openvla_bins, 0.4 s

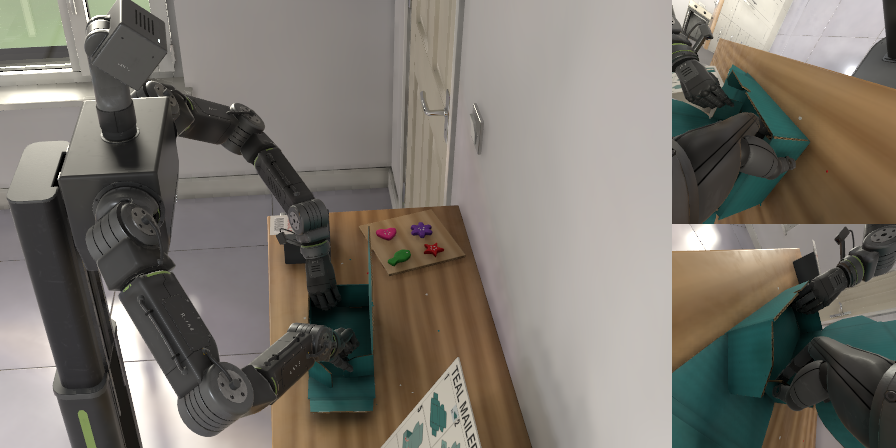R 25 287 1872, 49 70 52, 1 -61 80, 0, tips 11 31 103, 15 40 105, 6 38 53, -9 36 47, -18 35 43. L -25 171 2053, 28 64 72, 3 -75 66, 4, tips 13 -36 104, 17 -52 105, 3 -52 104, -11 -50 101, -23 -49 92. Base. Camera 1397, -2 -80 -60

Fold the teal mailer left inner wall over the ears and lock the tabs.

129 128 128 128 128 128 0 126 117 130 126 139 131 128 128 128 128 128 128 128 128 128 129 128 128 128 128 128 0 128 128 128 128 128 128 128 128 128 128 128 128 128 128 128 128 128 128
